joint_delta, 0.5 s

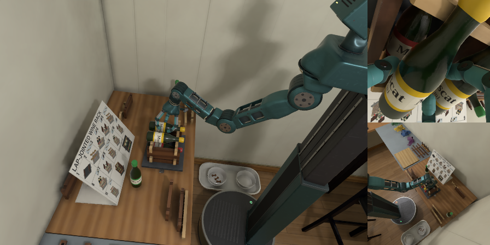R joints 9 34 80 -10 -96 -108, 601 -30 166, 16 45 -88, -24 88 41, 53, tips 0 -48 152, 25 14 150, -24 14 149. Torso joints 773. Base. Camera 359 739 1026, 13 -70 -71, -96 -28 10

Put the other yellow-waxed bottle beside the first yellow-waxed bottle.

R501498502500501499529t500488500i520512501m478512502 B500500500
